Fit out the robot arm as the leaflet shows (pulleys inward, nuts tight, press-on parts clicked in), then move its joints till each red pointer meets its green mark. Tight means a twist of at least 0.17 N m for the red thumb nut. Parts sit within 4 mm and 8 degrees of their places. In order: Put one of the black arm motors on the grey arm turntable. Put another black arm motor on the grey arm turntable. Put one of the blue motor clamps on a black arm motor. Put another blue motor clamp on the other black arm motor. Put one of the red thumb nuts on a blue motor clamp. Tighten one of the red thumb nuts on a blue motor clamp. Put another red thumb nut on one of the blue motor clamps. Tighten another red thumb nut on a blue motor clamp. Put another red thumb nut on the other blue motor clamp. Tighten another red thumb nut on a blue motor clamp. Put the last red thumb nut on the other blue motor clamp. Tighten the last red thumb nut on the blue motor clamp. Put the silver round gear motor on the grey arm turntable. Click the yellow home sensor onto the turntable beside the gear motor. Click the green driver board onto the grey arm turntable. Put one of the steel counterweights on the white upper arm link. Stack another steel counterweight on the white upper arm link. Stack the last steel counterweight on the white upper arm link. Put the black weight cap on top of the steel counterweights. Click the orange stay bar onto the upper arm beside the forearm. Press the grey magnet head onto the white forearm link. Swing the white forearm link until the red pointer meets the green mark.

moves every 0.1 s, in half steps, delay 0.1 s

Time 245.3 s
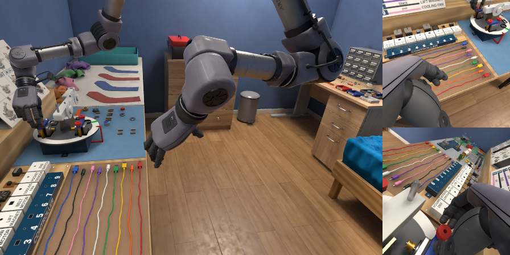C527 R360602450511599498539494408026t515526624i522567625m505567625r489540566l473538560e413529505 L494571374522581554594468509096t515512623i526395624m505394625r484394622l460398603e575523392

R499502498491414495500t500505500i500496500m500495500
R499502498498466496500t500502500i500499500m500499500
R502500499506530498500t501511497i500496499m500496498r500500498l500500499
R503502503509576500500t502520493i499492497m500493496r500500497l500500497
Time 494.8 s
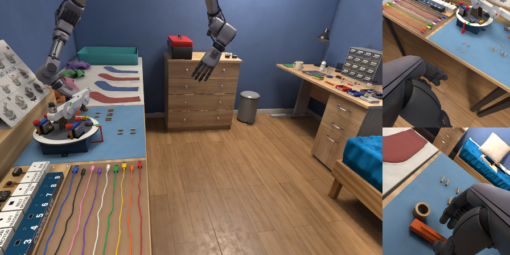C527 R350630547504600501599496516028t515525624i522568625m505568625r489540566l473538559e344518583 L514571554464581547540468586096t515512623i526395624m505394625r484394622l460398603e540523632

R500518500
R500510500
R500504500
hold
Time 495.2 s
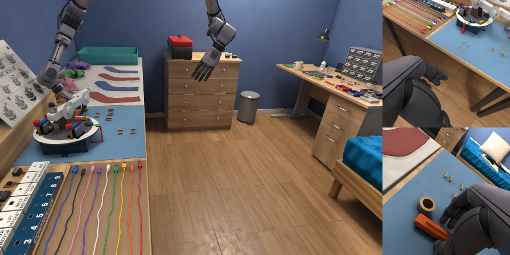C527 R350634547504600501599496516028t515525624i522568625m505568625r489540566l473538559e347522581 L514571554464581547540468586096t515512623i526395624m505394625r484394622l460398603e540523632

Rt500501500i500498500m500499500
Rt500505500i500495500m500495500
hold
Rt500504500i500495500m500495500
Rt500504500i500495500m500495500
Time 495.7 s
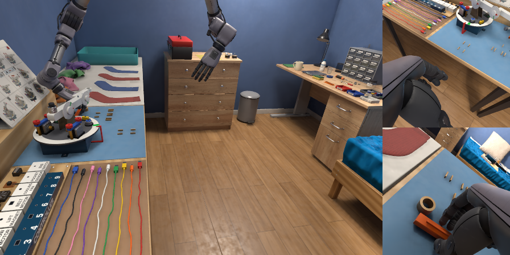C527 R350634547504600501599496516021t515529624i522565625m505565625r489540566l473538559e347522581 L514571554464581547540468586096t515512623i526395624m505394625r484394622l460398603e540523633

Ri500495500m500495500
Rt500504500i499494500m500495500
Rt500501500i500499500m500499500
Rt501509497i500496498m500497498r500500499l500500499
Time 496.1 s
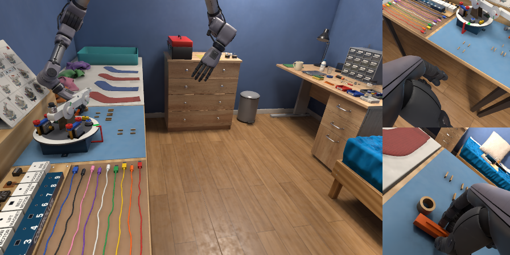C527 R350634547504600501599496516014t515531625i522560626m505560626r489540566l473538559e347522581 L514571554464581547540468586096t515512623i526395624m505394625r484394622l460398603e540523633

Rt501516495i499493497m500494497r500500497l500500497
Rt502520493i499490496m500492496
Rm500492496r500500497
Ri499489496m500491496r500500497l500500498
